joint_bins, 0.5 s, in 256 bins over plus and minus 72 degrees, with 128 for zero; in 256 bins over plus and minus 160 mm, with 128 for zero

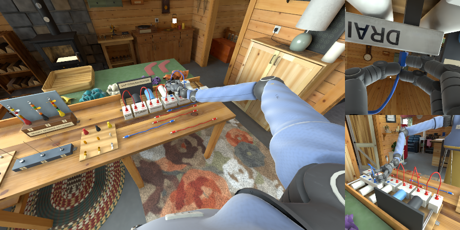R joints 74 43 -108 79 23 -26 -8, 1106 -275 148, 97 18 -16, -20 97 -10, 1, tips 0 -14 158, 15 14 161, -15 4 160. Torso joints 757. Base. Head -16 46. Camera 112 -9 762, 68 -20 -71, -28 -96 1

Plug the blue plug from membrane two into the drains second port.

126 128 130 127 128 130 133 0 128 128 128 128 128 128 128 128 128 128 128 128 128 128 128
